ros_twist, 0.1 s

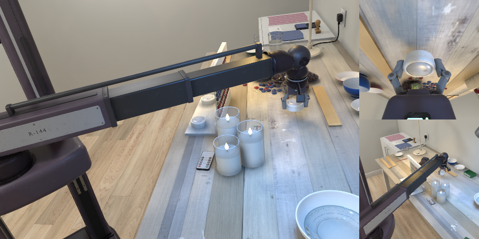R 332 897 47, -13 11 -99, -64 -77 0, 59. Camera 968 100 600, -77 41 -48, 54 82 -17

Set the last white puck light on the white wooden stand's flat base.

twist: {linear: {x: 0.007, y: -0.003, z: 0.109}, angular: {x: 0.00, y: 0.00, z: 0.00}}
gripper: {position: 0.050}
